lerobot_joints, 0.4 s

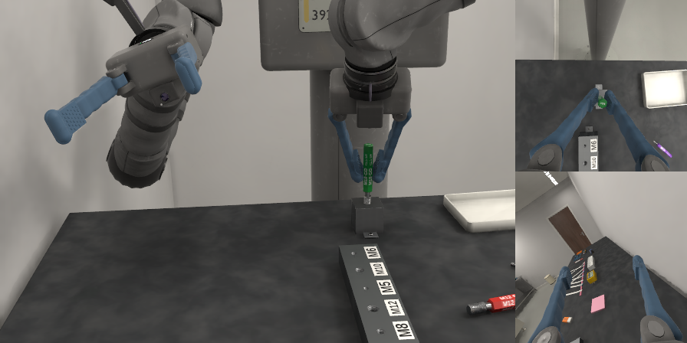R joints 20 21 -13 129 16 -73 -113, 637 -242 271, 100 0 -7, -2 -94 -34, 124. L joints 106 15 -116 106 -79 84 -131, 344 10 90, -41 3 -91, 6 100 0, 11. Camera 1231 -57 421, -93 -9 -35, -8 100 -4
{"right_j1.pos": 20.1, "right_j2.pos": 21.2, "right_j3.pos": -13.0, "right_j4.pos": 129.3, "right_j5.pos": 16.3, "right_j6.pos": -72.7, "right_j7.pos": -113.4, "right_grip.pos": 100, "left_j1.pos": 105.6, "left_j2.pos": 14.5, "left_j3.pos": -115.6, "left_j4.pos": 105.8, "left_j5.pos": -79.3, "left_j6.pos": 84.3, "left_j7.pos": -131.5, "left_grip.pos": 9}

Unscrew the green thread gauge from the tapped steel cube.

{"right_j1.pos": 20.1, "right_j2.pos": 21.2, "right_j3.pos": -13.0, "right_j4.pos": 129.3, "right_j5.pos": 16.2, "right_j6.pos": -72.7, "right_j7.pos": -113.4, "right_grip.pos": 100, "left_j1.pos": 105.4, "left_j2.pos": 28.5, "left_j3.pos": -115.6, "left_j4.pos": 119.5, "left_j5.pos": -82.0, "left_j6.pos": 61.0, "left_j7.pos": -70.6, "left_grip.pos": 0}
